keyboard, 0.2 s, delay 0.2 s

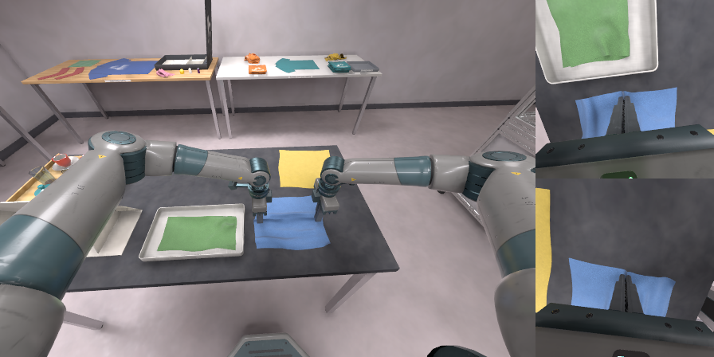R 200 671 438, 0 100 0, 8 0 -100, 2. L -32 671 430, 0 100 0, -8 0 100, 2. Base. Camera 685, 0 71 70, 100 0 0

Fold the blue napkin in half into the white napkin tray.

R> r11 z2 L> d1 r11
